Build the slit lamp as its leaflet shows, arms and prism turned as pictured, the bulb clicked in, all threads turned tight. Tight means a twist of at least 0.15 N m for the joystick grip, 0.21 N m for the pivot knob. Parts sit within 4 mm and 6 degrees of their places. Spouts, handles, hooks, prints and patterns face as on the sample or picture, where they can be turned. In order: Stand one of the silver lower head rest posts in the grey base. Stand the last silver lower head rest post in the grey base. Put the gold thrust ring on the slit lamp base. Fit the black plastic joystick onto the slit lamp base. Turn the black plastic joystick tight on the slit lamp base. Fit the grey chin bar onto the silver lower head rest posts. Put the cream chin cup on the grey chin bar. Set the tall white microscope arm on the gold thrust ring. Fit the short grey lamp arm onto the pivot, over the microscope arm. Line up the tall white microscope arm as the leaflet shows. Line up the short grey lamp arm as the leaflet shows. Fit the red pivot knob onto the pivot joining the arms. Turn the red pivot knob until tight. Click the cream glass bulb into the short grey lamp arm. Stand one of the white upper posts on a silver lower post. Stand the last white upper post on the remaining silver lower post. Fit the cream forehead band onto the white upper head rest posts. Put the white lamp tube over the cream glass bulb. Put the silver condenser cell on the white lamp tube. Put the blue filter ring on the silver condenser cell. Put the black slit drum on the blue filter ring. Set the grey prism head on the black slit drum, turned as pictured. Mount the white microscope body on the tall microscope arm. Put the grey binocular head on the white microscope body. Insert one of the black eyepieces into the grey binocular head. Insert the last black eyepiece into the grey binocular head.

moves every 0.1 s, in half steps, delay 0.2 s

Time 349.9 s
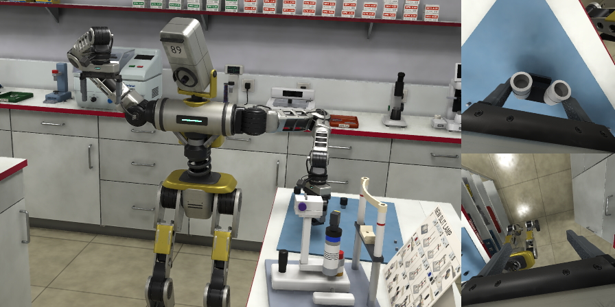C516 R396592714500600500402500518110e365561775 L586692721500600501458500591090e593618790

hold
hold
hold
hold
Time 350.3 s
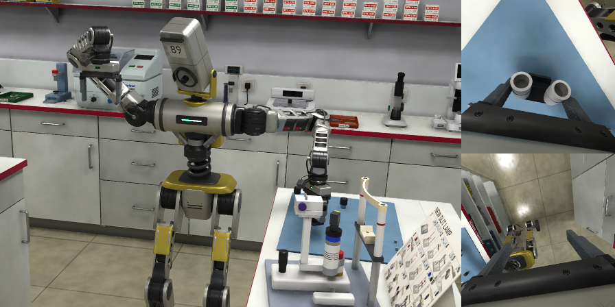C516 R396592715500600500402500518110e365561775 L586692722500600500458500591090e593618791

hold
L494484482504502502500
L488470462507506503500
L482456440508508506500
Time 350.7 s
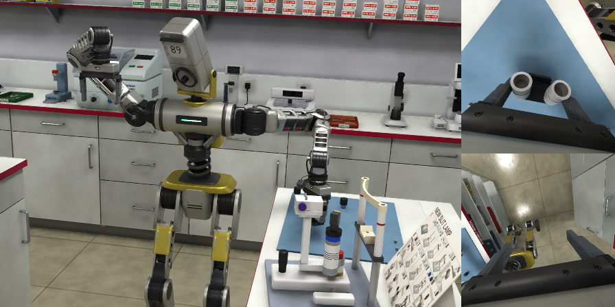C516 R396592715500600500402500518110e365561775 L585691720500600501459499591090e594618789

L479448428510510507500e532504409
L475440422512510507500e529504397
L474438419512510507500
L474438419510512507500
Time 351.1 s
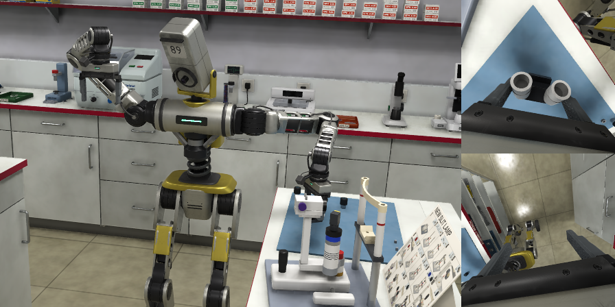C516 R396592715500600500402500518110e365561775 L581681706495599509465489593090e601618770

L476438420508512506500
L477436421506512507500
L477434421504510506500
L477432423503510503500
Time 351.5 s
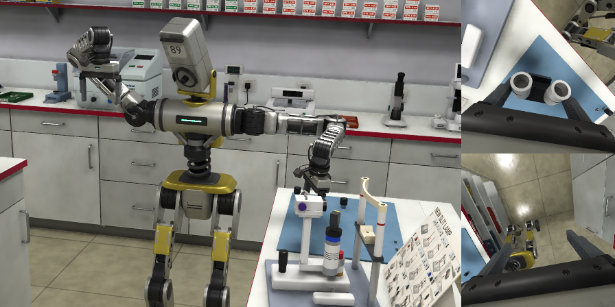C516 R396592715500600500402500518110e365561775 L576668689491598517474481595090e602615748

L478432423501510503500
L478430423499512502500
L478430423497512501500
L478432423496512500500e466470427
